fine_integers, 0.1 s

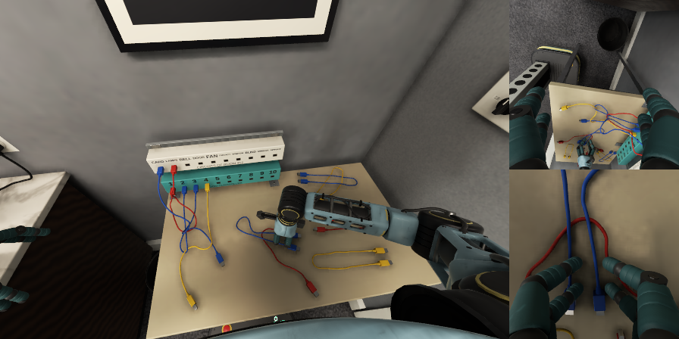R 355 -147 796, 1 1 -100, 93 -36 1, 23, tips 19 -21 131, 19 18 130, -19 22 131, -19 -22 131. L 303 440 1021, 5 -26 -96, 99 16 1, 112, tips 18 66 131, 19 -66 131, -19 -66 131, -19 66 131. Base. Camera 127 -11 1449, 63 -11 -77, -17 -99 0
35515,-14678,79636,-25933,-17715,-241,2293,1873,-2143,13126,1857,1770,13020,-1857,2167,13092,-1857,-2176,13107,30300,44000,102058,18934,22259,-2493,11170,1837,6596,13103,1857,-6635,13087,-1857,-6557,13101,-1857,6591,13113,0,0,0

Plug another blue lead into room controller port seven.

35391,-15792,79509,-25933,-17694,-97,2210,1872,-2121,13146,1857,1641,13035,-1857,2203,13111,-1857,-2163,13103,30323,44006,102057,18939,22262,-2485,11170,1843,6575,13087,1857,-6608,13070,-1857,-6595,13086,-1857,6600,13054,-1,-4,1
